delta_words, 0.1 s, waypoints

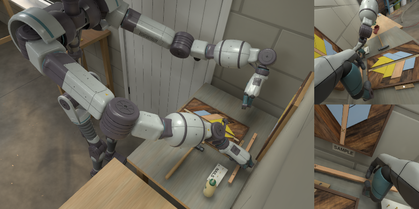R 433 1009 564, 30 95 4, 70 -20 -68, 1, tips 24 41 134, 29 71 135, 8 54 80. L 484 863 836, 0 100 0, 41 0 91, 28, tips 24 -25 133, 25 -92 135, 9 -54 93. Base. Camera 1897, 2 73 69, 100 -3 0

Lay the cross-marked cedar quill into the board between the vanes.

R left 5 up 31 away 8 tipaway 0 close 1t502515492i501486493m500501498 L left 1 down 1 tipaway 0 open 1t500500500i500500500m500500500 B499500500
